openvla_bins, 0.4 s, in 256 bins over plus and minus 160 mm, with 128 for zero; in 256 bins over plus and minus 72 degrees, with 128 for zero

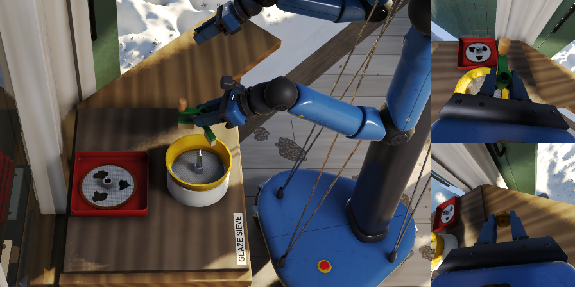R -44 -304 2002, -81 45 37, 5 -58 82, 31. L -34 -69 1736, -82 20 54, 24 -74 63, 30. Camera 1507, 6 -64 -77

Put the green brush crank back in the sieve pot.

128 128 128 128 128 128 0 125 160 113 128 122 121 1
